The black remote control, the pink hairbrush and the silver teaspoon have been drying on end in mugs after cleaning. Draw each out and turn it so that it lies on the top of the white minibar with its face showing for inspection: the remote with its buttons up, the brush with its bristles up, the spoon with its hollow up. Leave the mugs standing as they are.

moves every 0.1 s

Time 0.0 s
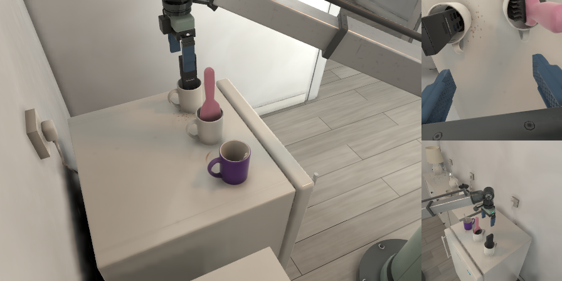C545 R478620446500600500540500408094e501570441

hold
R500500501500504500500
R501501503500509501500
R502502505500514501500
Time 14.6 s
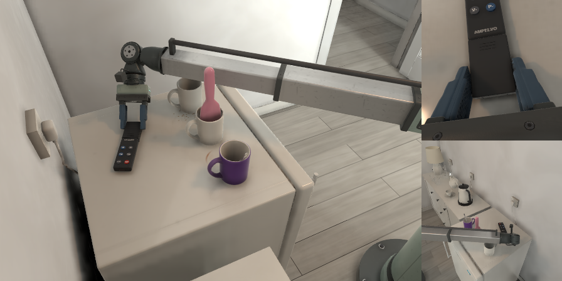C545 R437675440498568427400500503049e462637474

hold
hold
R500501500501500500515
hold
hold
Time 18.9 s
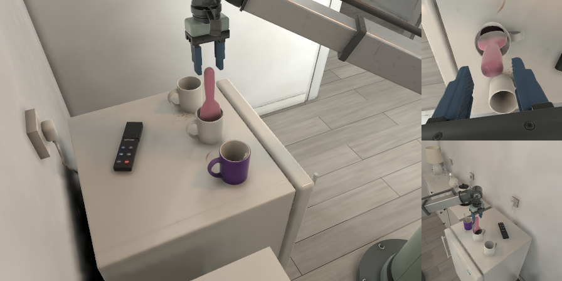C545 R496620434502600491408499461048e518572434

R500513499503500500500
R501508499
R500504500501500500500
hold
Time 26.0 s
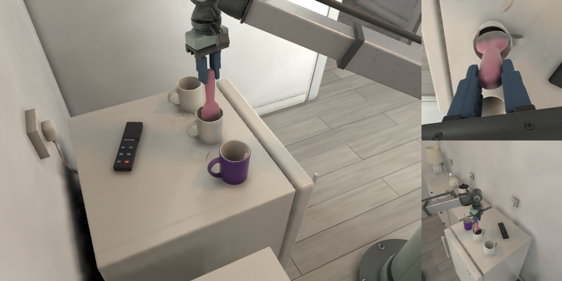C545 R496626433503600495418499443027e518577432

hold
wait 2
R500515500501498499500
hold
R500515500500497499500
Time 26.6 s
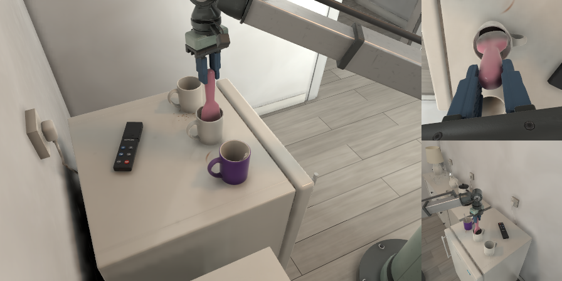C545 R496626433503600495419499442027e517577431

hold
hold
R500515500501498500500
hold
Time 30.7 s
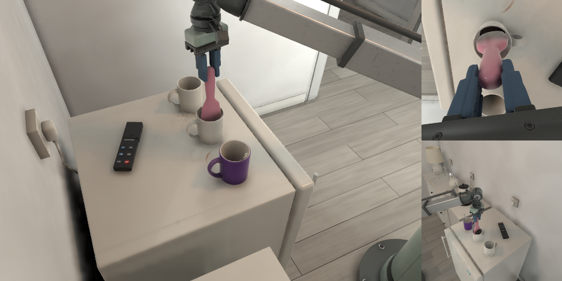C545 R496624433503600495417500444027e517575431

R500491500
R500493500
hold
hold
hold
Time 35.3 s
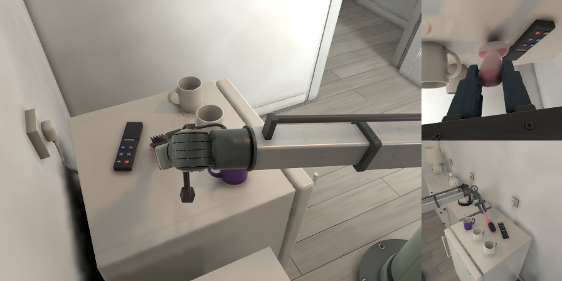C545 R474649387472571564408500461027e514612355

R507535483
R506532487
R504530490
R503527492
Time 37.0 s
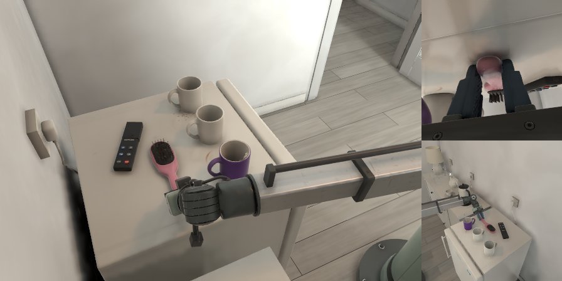C545 R477676380473572564408500461031e517635348

hold
hold
hold
hold
hold
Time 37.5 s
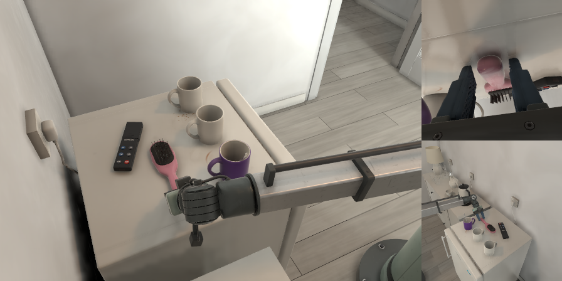C545 R477676380473572564408500461042e517635348

R501490500
R501479500499500500500
R503469500495500498500
R505464501490500496512
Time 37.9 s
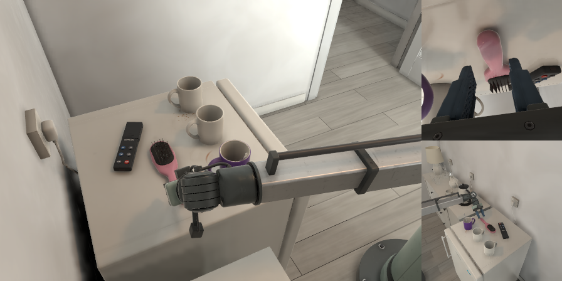C545 R477668380474574562408500461042e517627349

R509462502486500494500
R512461502483500493500
R515463503481500493500
R517468503482499493500
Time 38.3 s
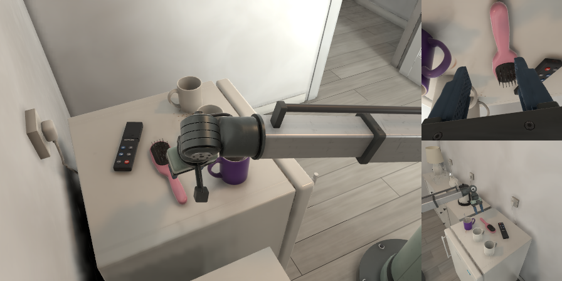C545 R483651381482590540408499461054e517606360

R520472505482499493500
R522477504482500493500
R524481506481500493500
R525484505481500493500
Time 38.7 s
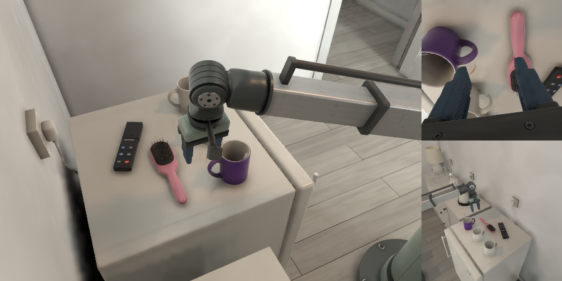C545 R492642383492599515408498460054e521592374

R526487507482500493500
R526490506482500493500
R526494507482500493500
R525497507482500493500
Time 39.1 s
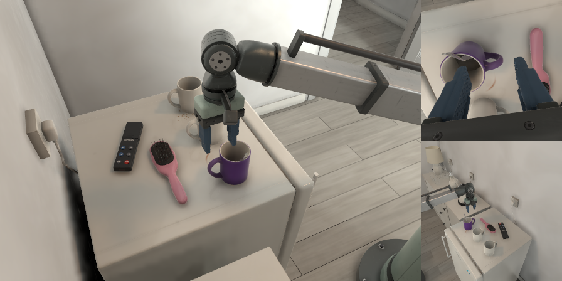C545 R503638385501599490408497461054e526588389

R525500508482500493500
R524501508482500493500
R520503507484500493500
R516504506486500494500
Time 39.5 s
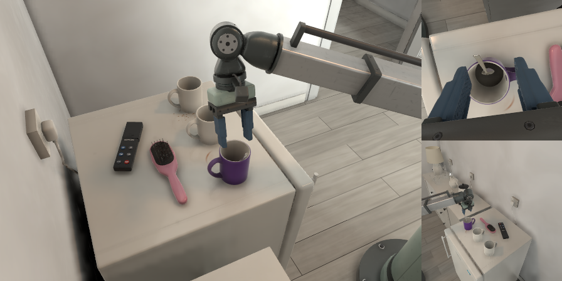C545 R512639388511593466408497461054e530591404

R513505505488500496500
R510504505491500497500
R505502502
hold
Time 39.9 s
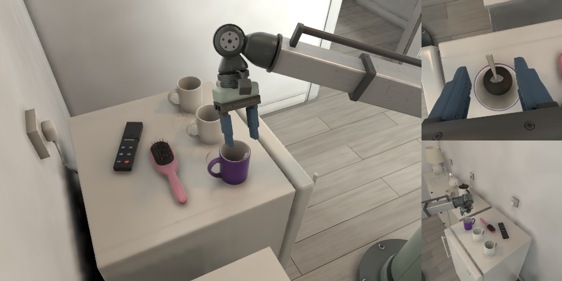C545 R515640390514589457408496462054e531595412

R500500500
hold
R500502500500500500470
R501510499500500499500
R502518497501500499500
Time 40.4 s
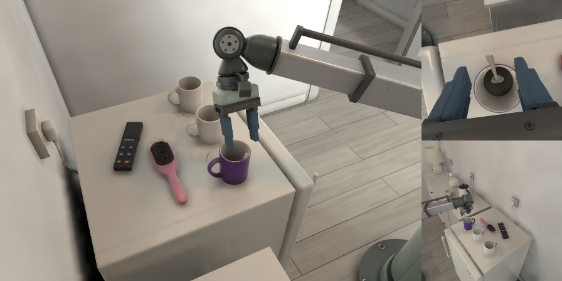C545 R516642390515589457408497462049e531596412

R502523497502501498500
R502522497
R501519498502500499500
R501513498
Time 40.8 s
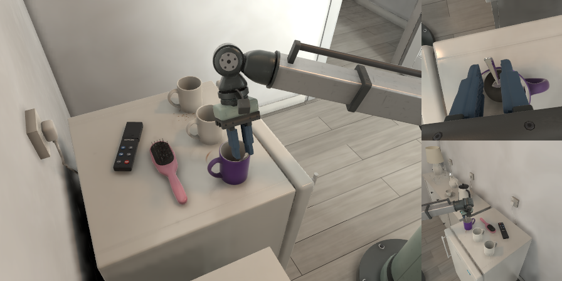C545 R516651389516590459407500462024e531604410

R500506499
R500502500
hold
R500500500500500500476
hold
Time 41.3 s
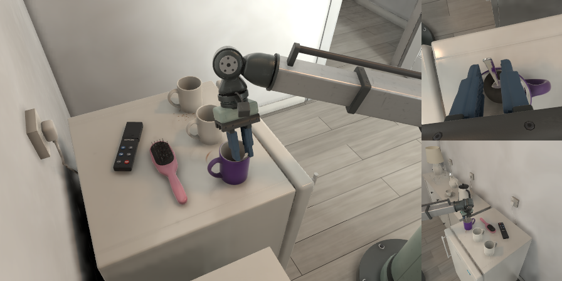C545 R516652388516590459407500462024e531605409

hold
R500501500
hold
hold
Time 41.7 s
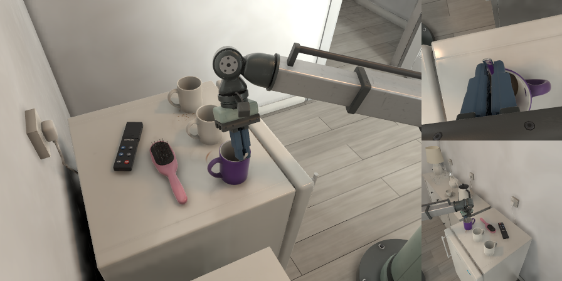C545 R516652388516590459407500462008e531605409

hold
hold
R500491500
R501479500500500501500
R502467500500500503500
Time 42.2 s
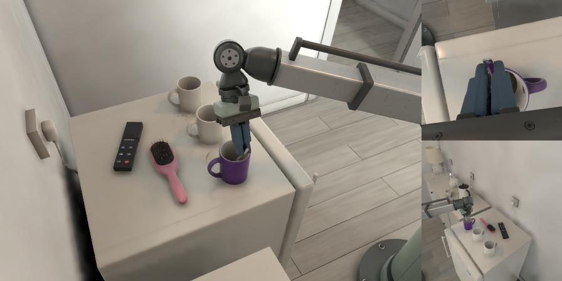C545 R516648388516590459407499462008e532602409

R503462500500500504500
R505460500500500504500
R506463500500500504500
R506468500499500504500
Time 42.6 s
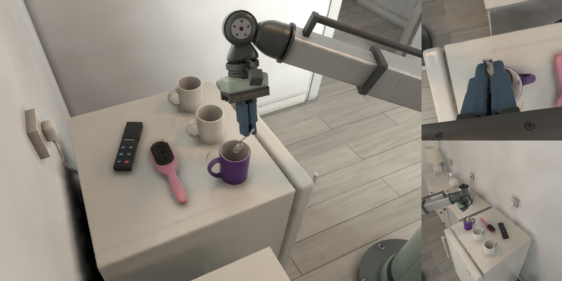C545 R518632389510591460408494462008e536588409

R506474500499500504500
R504486500
hold
hold
hold
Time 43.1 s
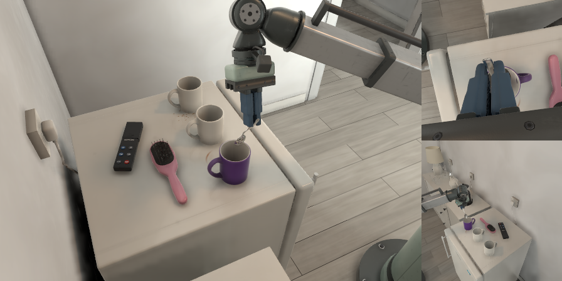C545 R520625389507591459408490462008e539581410

R492499498503500501500
R482499496507500502500
R472500493510500503500
R467502491512500504500
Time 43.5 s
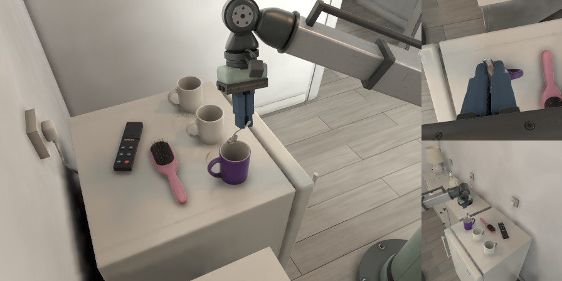C545 R514625387505594466408491461008e534580405

R460505489515500505500
R456508488517500506500
R453513488518500506500
R454516488518501506500
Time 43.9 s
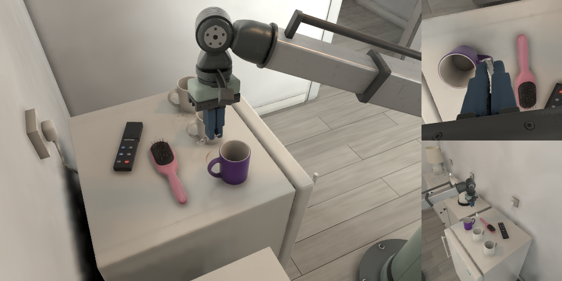C545 R496629382498599488409493460008e521579389

R457520489518501506500
R459524489518500506500
R461527490518500506500
R464529490518501506500
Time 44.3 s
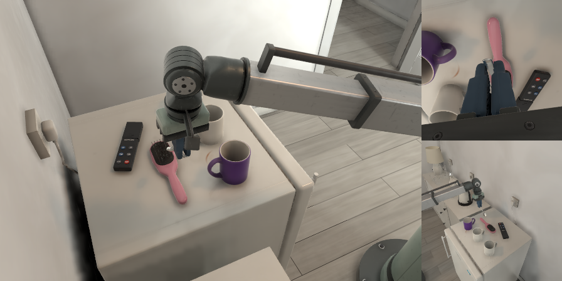C545 R479638378490599514409496459008e509588372

R467532489518501507500
R471534491518501507500
R477533493517501506500
R480533494516501505500
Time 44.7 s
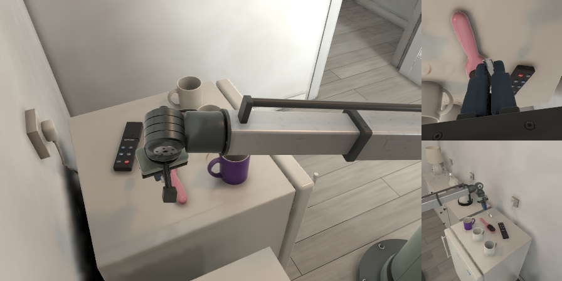C545 R468650374482592535409498460008e502604356

R485531495514501505500
R489529495513500505500
R492525497512500505500
R494525498510501504500
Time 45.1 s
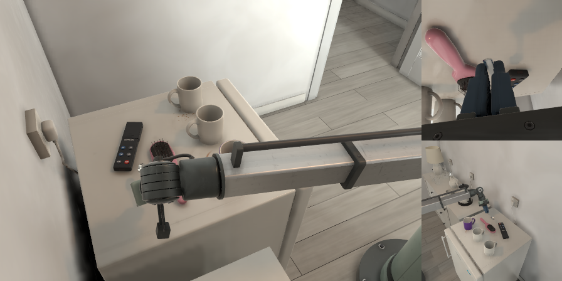C545 R461664372476580555408499460008e500620346

R497521498509501503500
R499519498508500503500
R500515499505500502500
R500514500
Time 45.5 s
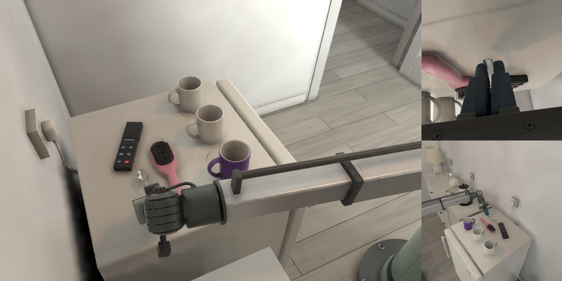C545 R461672371473572563408500461008e500631341

R500511500501500500500
R500510500
R500506500
hold
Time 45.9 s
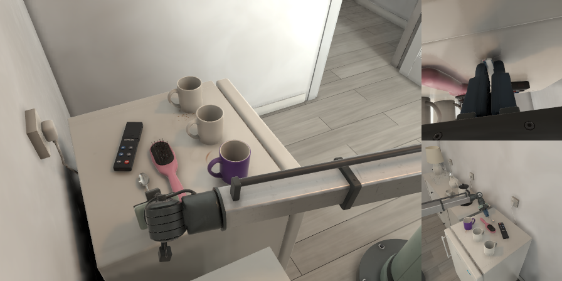C545 R461676371473572564408500461008e500635340

hold
hold
R500500500500500500516
hold
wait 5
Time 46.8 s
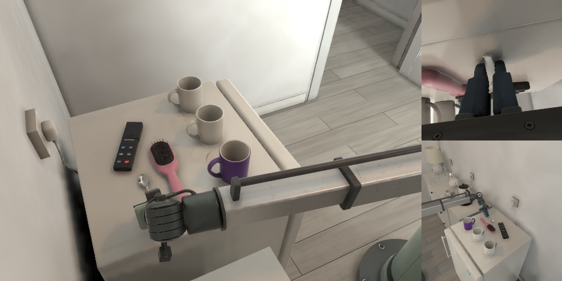C545 R461676371473572564408500461015e500635340

hold
hold
hold
R500496500
R500488499499500500500
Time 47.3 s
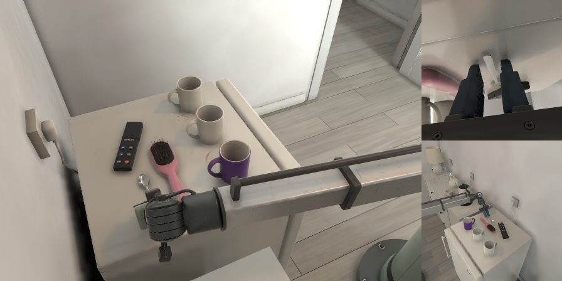C545 R461675371473572564408500461024e500635340

R500480498497500499540
R501474498493500497540
R502469497490500496540
R503465494488500495540
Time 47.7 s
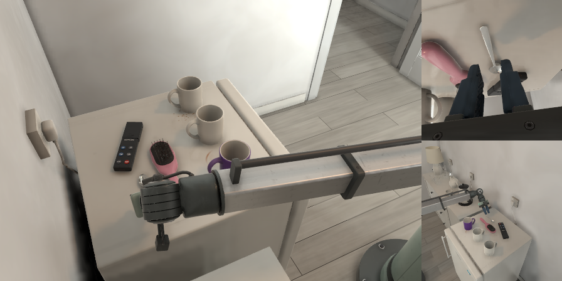C545 R461665370475578557408500461024e499622343

R503466492488500495540
R503468492488500495540
R503473493489500495540
R503475493490500496540
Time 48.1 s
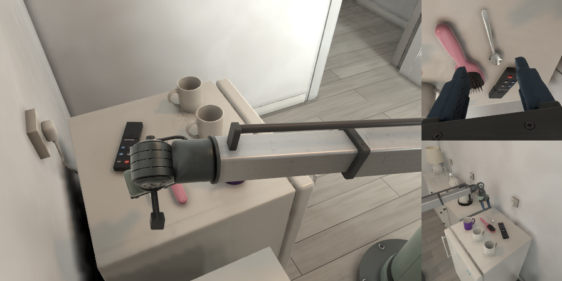C545 R462652367481588543408500461060e497605347

R502479494492500497533
R502482496494500497500
R501488498496501498500
hold
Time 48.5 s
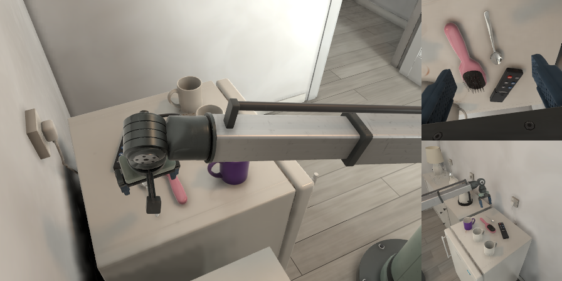C545 R463644365485592535408500461093e496596350

R500498500499500500500
R500500500
hold
hold
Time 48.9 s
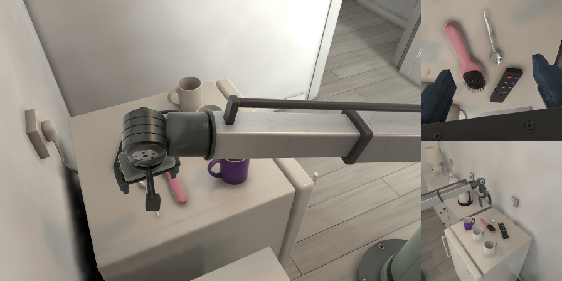C545 R463644365485593534408500461093e496596350

hold
hold
hold
hold
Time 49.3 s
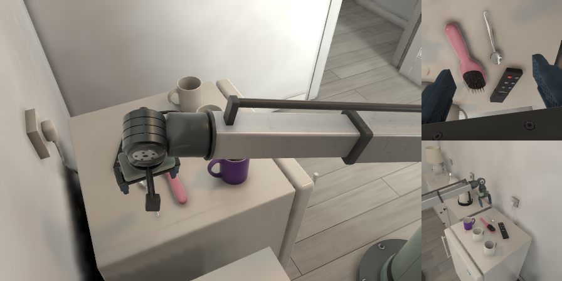C545 R463644365485593534408500461093e496596350

hold
hold
hold
hold
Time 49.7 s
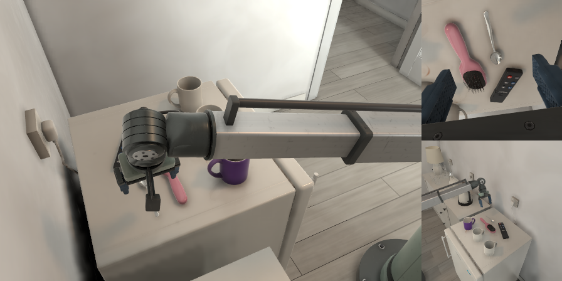C545 R463644365485593534408500461093e496596350

done
